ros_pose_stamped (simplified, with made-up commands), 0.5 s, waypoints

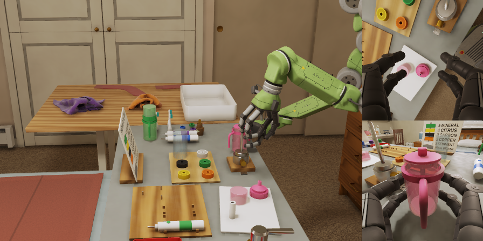R 472 -65 854, 69 71 -15, 72 -69 1, 53, tips 18 -34 146, 18 34 146, -18 34 146, -18 -34 146. L 413 198 988, 27 2 -96, -78 -58 -23, 59, tips 18 37 147, 18 -38 147, -18 -37 147, -18 37 147. Base. Camera 407 1533 1517, 18 -92 -35, -98 -19 0
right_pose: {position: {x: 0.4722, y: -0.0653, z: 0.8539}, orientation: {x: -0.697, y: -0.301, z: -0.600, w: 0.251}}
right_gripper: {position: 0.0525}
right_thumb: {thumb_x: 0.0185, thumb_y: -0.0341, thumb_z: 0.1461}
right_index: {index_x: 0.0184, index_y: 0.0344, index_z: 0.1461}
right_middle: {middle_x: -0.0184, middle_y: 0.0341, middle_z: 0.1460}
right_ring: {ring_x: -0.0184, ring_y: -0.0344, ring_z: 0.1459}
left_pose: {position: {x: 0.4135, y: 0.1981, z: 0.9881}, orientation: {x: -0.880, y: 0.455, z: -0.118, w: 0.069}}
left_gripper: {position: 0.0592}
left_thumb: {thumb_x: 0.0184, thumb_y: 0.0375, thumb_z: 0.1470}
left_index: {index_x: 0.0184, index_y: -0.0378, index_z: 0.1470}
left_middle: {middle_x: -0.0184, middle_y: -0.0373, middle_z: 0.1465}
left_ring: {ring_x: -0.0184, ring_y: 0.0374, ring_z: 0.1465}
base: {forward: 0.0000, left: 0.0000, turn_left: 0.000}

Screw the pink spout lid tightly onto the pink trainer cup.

right_pose: {position: {x: 0.4725, y: -0.0658, z: 0.8532}, orientation: {x: -0.698, y: -0.302, z: -0.599, w: 0.250}}
right_gripper: {position: 0.0378}
right_thumb: {thumb_x: 0.0184, thumb_y: -0.0062, thumb_z: 0.1371}
right_index: {index_x: 0.0184, index_y: -0.0058, index_z: 0.1308}
right_middle: {middle_x: -0.0184, middle_y: -0.0065, middle_z: 0.1298}
right_ring: {ring_x: -0.0184, ring_y: 0.0061, ring_z: 0.1301}
left_pose: {position: {x: 0.3943, y: 0.2745, z: 0.9132}, orientation: {x: -0.999, y: 0.025, z: -0.031, w: 0.002}}
left_gripper: {position: 0.0594}
left_thumb: {thumb_x: 0.0184, thumb_y: 0.0377, thumb_z: 0.1470}
left_index: {index_x: 0.0184, index_y: -0.0381, index_z: 0.1470}
left_middle: {middle_x: -0.0184, middle_y: -0.0376, middle_z: 0.1465}
left_ring: {ring_x: -0.0184, ring_y: 0.0377, ring_z: 0.1466}
base: {forward: 0.0002, left: 0.0004, turn_left: 0.000}
